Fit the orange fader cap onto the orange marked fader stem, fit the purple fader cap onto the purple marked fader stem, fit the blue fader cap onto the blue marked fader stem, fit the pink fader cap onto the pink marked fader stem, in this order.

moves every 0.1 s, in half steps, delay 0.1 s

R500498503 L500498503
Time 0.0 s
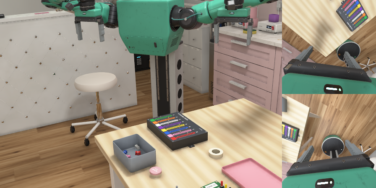C520 R440564601501600500414500551110e385521676 L581567559501600501414500551110e639524630

R500502503 L500502503
R500514503e503518497 L498514504e497514497
R498532504e501536499 L498530504e497532497
R498546504e500548497 L500544503e497544497
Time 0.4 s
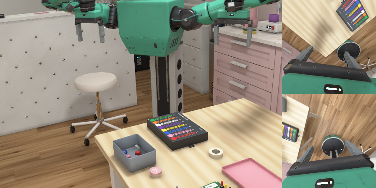C520 R440566601501600500414500551110e385522676 L580569559500600501414500551110e639526630

R500552503e499550496 L500552503e500548497
R500548503e500548497 L500548503e500544497
R500540503e503544497 L501540504e497540497
R498540504e503544497 L500538506e497540497
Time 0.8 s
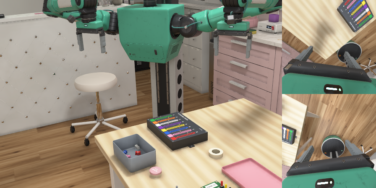C520 R440577601501600501414500551110e385532676 L581580559500600501414500551110e639536630

R498540504e503544497 L498540504e497540497
R499542501e502546496 L500540503e497540497
R499538501e503542497 L500536503e497538497
R500528503e504538499 L500526503e496532498
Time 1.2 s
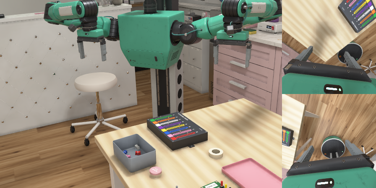C520 R440586601501600501414500551110e385541676 L581589559501600501414500551110e639545630

R500512503e504522499 L500512503
hold
hold
hold
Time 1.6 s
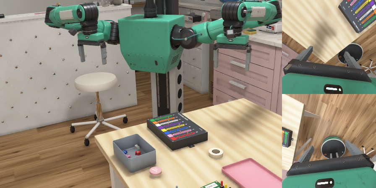C520 R440589601501600500414500551110e385545676 L581592559501600501414500551110e639549630

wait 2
L500498503
L504498499499498501500
L510500493497494506500
L516502488497490508500
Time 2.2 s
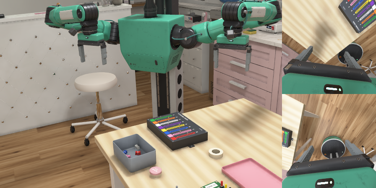C520 R440589601501600501414500551110e385545676 L581592558500600501414500551110e639550630

L522506479495488510500
L525510474497486511500e510544493
R498498504 L528514471497484514500
L529518464497482517500
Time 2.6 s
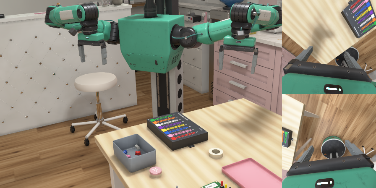C520 R440589601501600501414500551110e385546676 L585594554493600498410494543110e642557630

L528524460495480518500e507564487
L525530457497478520500e503578480
L518538452498478521500e496584473
L510544447501480521500e487588469
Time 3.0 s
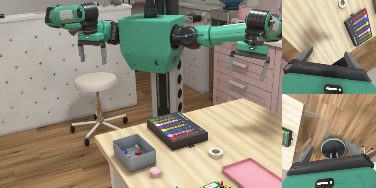C520 R440589601501600500414500551110e385545676 L591599545480598494406482530110e643571628

L499550443502480520500e480590458
L485554440504480521500e466588452
L465552437504482521500e453586445
L448552434504486518500e439578436
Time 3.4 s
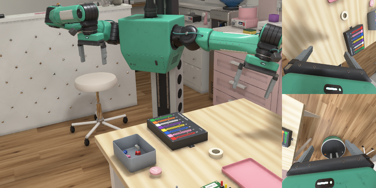C520 R440589601501600501414500551110e385546676 L591610532465593492407467515110e639588620

L430546432505488517500e428566433
L411538433505490514500e417552427
L396526434505492511500e407540428
L381512436504494510500e397528427
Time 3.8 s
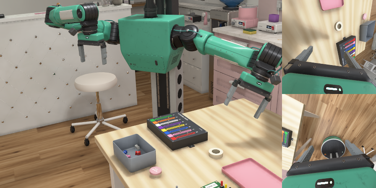C520 R440589601501600501414500551110e385545676 L577620517454588492411454505110e625602606

L370500441504496507500e390510428
L360488448e384494428
L355474455499502499500e383480438
L355468461497504494500e380464443
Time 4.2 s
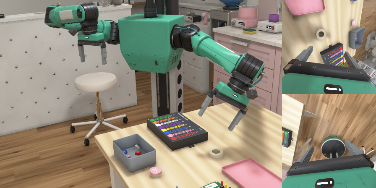C520 R440589601501600501414500551110e385545676 L550622503450586494414449500110e602605591

L358468467496506490500e377454451
L363472472492506483500e378450461
L377480478488510478500e383448470
L393488483484512474500e396448480
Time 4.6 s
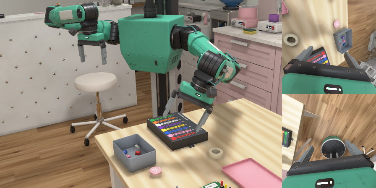C520 R440589601501600501414500551110e385545676 L521617495456590495410456505110e578596581

L413496484482514470500e401452492
L433496484480514467500e407456495
L448494486481514468500e417460499
Re502508496 L462492486482512470500e426462504
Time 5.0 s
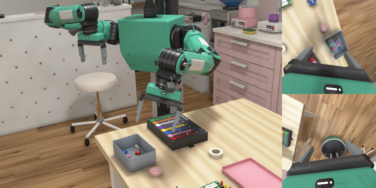C520 R440589601501600501414500551110e385545676 L501616491475596487404477518110e557586578

L475488488484510474500e435470504
L480482491485508478500e448474506
L486484494489506483500e453476509
L492488497490504487500
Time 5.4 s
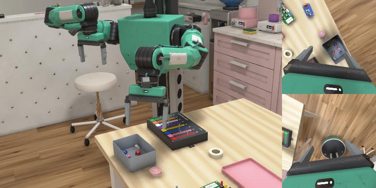C520 R440589601501600501414500551110e385545676 L495614488492597478404498527110e546579579

L494488500493504493500
L499494501
hold
hold
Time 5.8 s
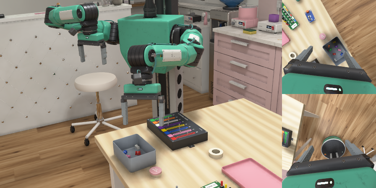C520 R440589601501600501414500551110e385546676 L493612486497596474405506530110e542577580

hold
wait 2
L501496510
hold
hold
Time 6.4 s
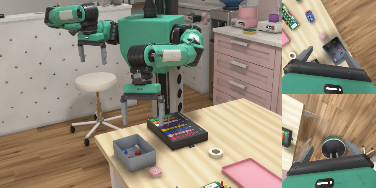C520 R440589601501600501414500551110e385546676 L493612487497596474405506530110e543577579

hold
L500516506500500500460
L500538506499500499460
L501558504500500500460
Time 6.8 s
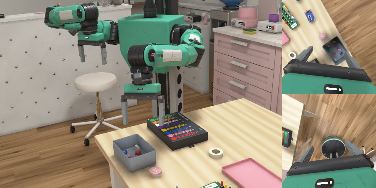C520 R440589601501600501414500551110e385546676 L493613487497596474405506530104e544578579

L500562503500500500460
L500552503500500500460
L498536504500500500469
L501516504
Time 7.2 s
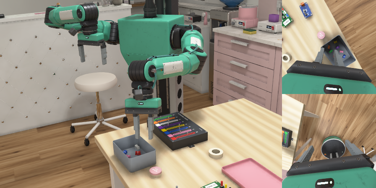C520 R440589601501600501414500551110e385546676 L493626487498596474405506530026e546586579

L501504504
hold
hold
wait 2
L497516500501504504500
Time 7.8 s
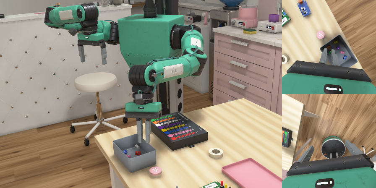C520 R440589601501600501414500551110e385546676 L493629487498596474405506530013e546587579

L494538497503508509500
L494554497503506509500
L499554501
L501542504500502503500
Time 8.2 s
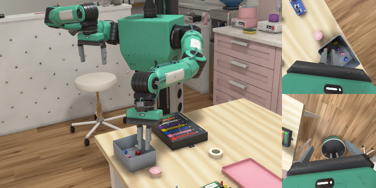C520 R440589601501600501414500551110e385546676 L493636486493597476406501533013e545590579

L506526503
L506518503
L503518503
L501518504e489500500
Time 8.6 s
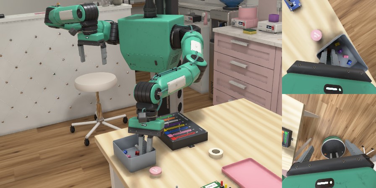C520 R440589601501600501414500551110e385546676 L493643486491597476406500534013e546594580

L501516504
L501508504
hold
hold
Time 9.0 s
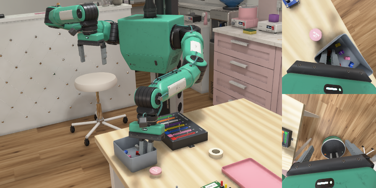C520 R440589601501600501414500551110e385546676 L493647486491597476406500534014e546595580

hold
L500500503500500500486
hold
hold
hold
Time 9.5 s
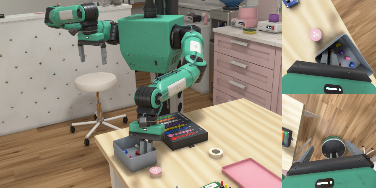C520 R440589601501600500414500551110e385546676 L493647486491597476406500534009e546595580

L497484506
L496458507
L495426510
L501406513500504500500
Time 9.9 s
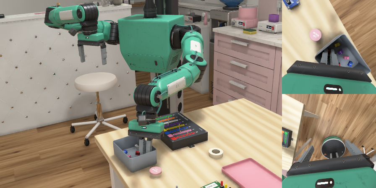C520 R440589601501600501414500551110e385546676 L493644486491597476406500534009e546593579

L511416529500514500500
L525448553500528500500
L539478570500536500500
L543494578501538499500e604522508
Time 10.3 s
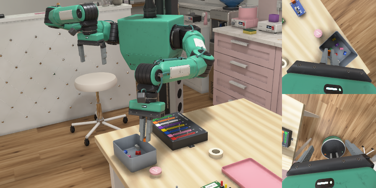C520 R440589601501600500414500551110e385546676 L495628492489596476410500543009e557590578

L542500582501538499500e597516512
L539502582503538500500
L539504582503538500500
L540502580501538501500
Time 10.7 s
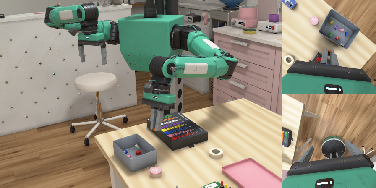C520 R440589601501600501414500551110e385546676 L504627508483597480425501566009e580594581

L542502582500540500500
L542504582501540499500
L536502573501536499500
L528502559503528500500
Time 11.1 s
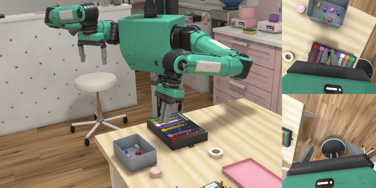C520 R440589601501600501414500551110e385546676 L513628524478596485447501585009e597596587

L519502540503518500500
L508500520
hold
hold
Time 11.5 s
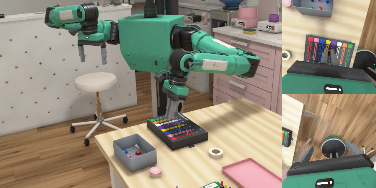C520 R440589601501600501414500551110e385546676 L517628533476597490459500591009e604597590

hold
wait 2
L497498500
hold
L499496501
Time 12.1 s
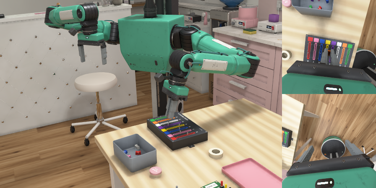C520 R440589601501600501414500551110e385546676 L517629532476597490459500591009e604597590

hold
hold
L499500525
L499502548
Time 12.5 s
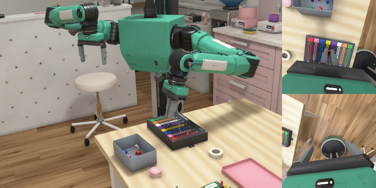C520 R440589601501600501414500551110e385546676 L517628532476597490459500591009e604597590

L498502568e528496515
L499504575500502500500
L498512565
L497520549
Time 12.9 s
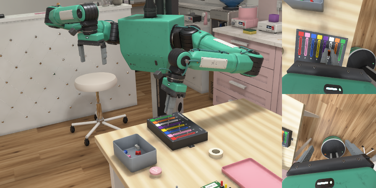C520 R440589601501600501414500551110e385546676 L517629545476597489459500591009e610596594

L498522527
L500518511
L500510503
hold
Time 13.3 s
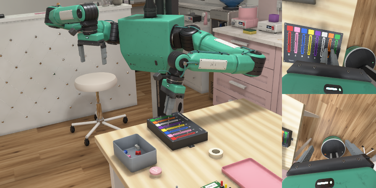C520 R440589601501600501414500551110e385546676 L516634551476597490459500591009e612597595

hold
hold
L500500503
L499504501
L499506501
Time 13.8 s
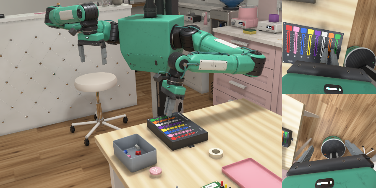C520 R440589601501600501414500551110e385546676 L517635551476597490460500591009e612597596

L498504504
L500504503
L500506503
L500510503
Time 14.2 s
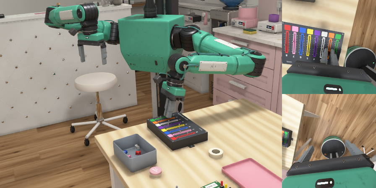C520 R440589601501600501414500551110e385546676 L516636551476597490460500591009e612598596

L500512503
L500516503
L500518503
L500518503
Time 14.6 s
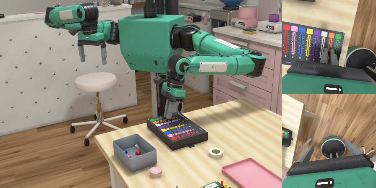C520 R440589601501600500414500551110e385546676 L516638551476596489459500591009e613598596

hold
L500510503
hold
L500508503
L500502503
L500496503
hold
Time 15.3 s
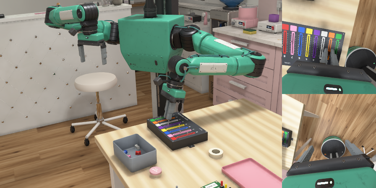C520 R440589601501600501414500551110e385546676 L516638551476597490460500591009e613599596

hold
hold
L499496501500498500510
L499496501500498500507
L500496503
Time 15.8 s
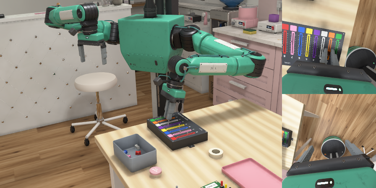C520 R440589601501600501414500551110e385546676 L516638551476597490459500591020e613599596

hold
L499484501
L496458498
L486446480497502503500
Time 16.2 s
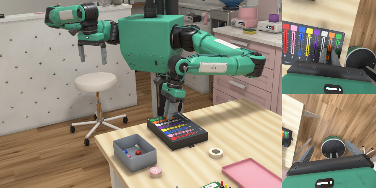C520 R440589601501600501414500551110e385546676 L516637551476597490459500591016e612598596

L470452448497502506500
L458470424497502506500e439496464
L451488414497502506500
L450498410496502507500
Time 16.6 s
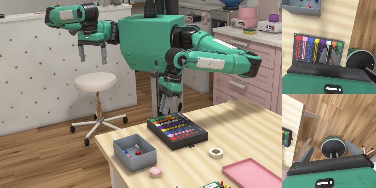C520 R440589601501600500414500551110e385546676 L511628541473596489460500592016e605597591

L450502410496502507500
L450502410496502507500
L450502410496502507500
L450502410496500507500
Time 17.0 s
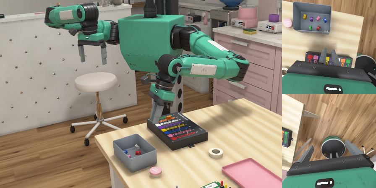C520 R440589601501600501414500551110e385546676 L501629521468594488462499592016e589598584

L449500408494500506500
L451500411494500506500e394480482
L451500414496502507500e384472488
L460500425494502506500e386470493
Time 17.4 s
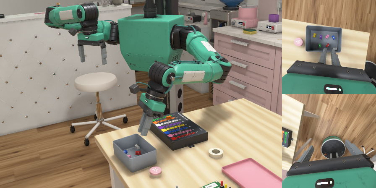C520 R440589601501600501414500551110e385546676 L490629502464592487463499593016e568596580

L469500447494500503500
L482498470
L493498490
hold
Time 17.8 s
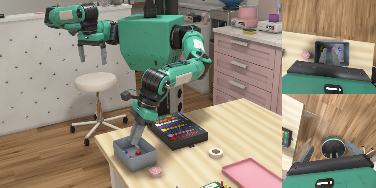C520 R440589601501600501414500551110e385546676 L483630489461591485464499593016e549590579

L503498503499500501500
hold
hold
L500528506500496500500
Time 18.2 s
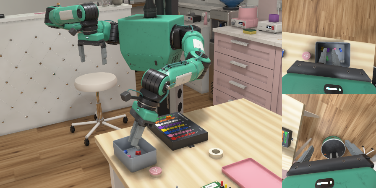C520 R440589601501600501414500551110e385546676 L483630489460591485463500593016e549590579

L500560506500494500500
L501570504500494500500
L500556503
L500540506
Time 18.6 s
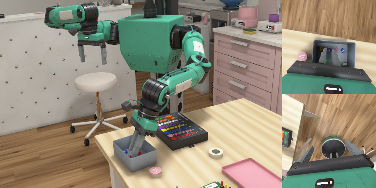C520 R440589601501600501414500551110e385546676 L483640489461591484460500592016e550596579

L500526506
L500512503
hold
hold
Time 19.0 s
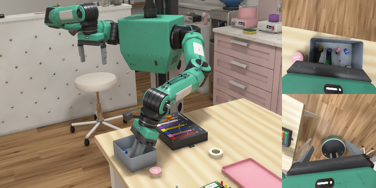C520 R440589601501600501414500551110e385546676 L483646489461591483460500592016e550599580

hold
L501502504500500500483
hold
hold
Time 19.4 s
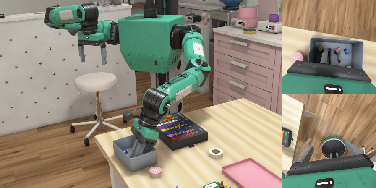C520 R440589601501600501414500551110e385546676 L483646489461590483460500592010e550599580

hold
L500486503
L501456504
L504422510
L509402519e520458492
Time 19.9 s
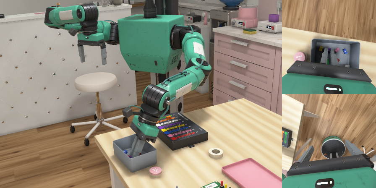C520 R440589601501600501414500551110e385546676 L483641489461591483460500592009e550598580

L523416539
L544450566
L559484585
L564498594
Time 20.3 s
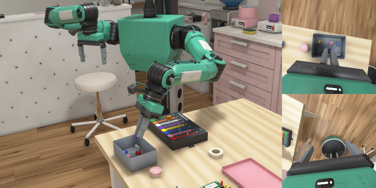C520 R440589601501600501414500551110e385546676 L490627499461591482460501592009e565594579

L564502596503500500500e615516528
L564504599
L565504598
L564504596
